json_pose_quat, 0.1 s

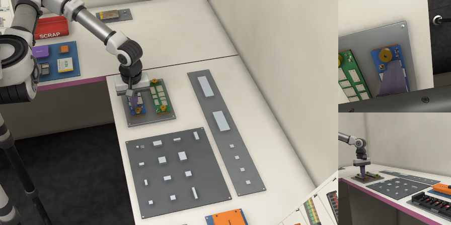R 574 98 35, 0 0 -100, -100 8 0, 0. Base. Camera 389 -861 1018, 21 65 -73, 95 -31 0
{"arm": {"position": [0.574, 0.098, 0.035], "rotation": [0.001, 0.677, -0.736, 0.000], "gripper": 0.000}, "base": [0.000, 0.000, 0.000]}

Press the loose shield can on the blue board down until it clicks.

{"arm": {"position": [0.574, 0.098, 0.029]}}
